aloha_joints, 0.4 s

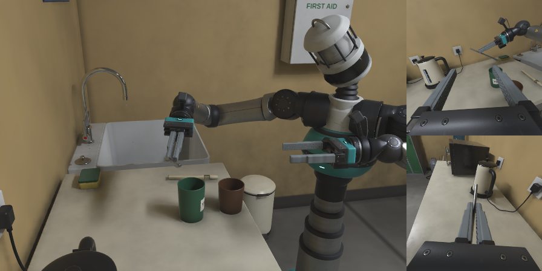R joints 18 71 3 109 -88 46 -14, 504 -299 228, 83 45 -33, 49 -87 3, 7. L joints 68 58 -63 142 35 -29 -134, 379 -33 262, 53 -84 -7, -85 -52 -9, 80. Torso joints 228. Camera 1112 204 598, -77 -52 -37, -56 83 1
[1.183, 1.013, -1.107, 2.470, 0.610, -0.500, -2.331, 1.00, 0.318, 1.240, 0.051, 1.900, -1.542, 0.811, -0.244, 0.08, 0.228]

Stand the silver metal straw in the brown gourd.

[1.184, 1.013, -1.106, 2.471, 0.610, -0.502, -2.329, 1.00, -0.077, 0.963, 0.482, 2.196, -1.476, 0.792, -0.363, 0.00, 0.228]
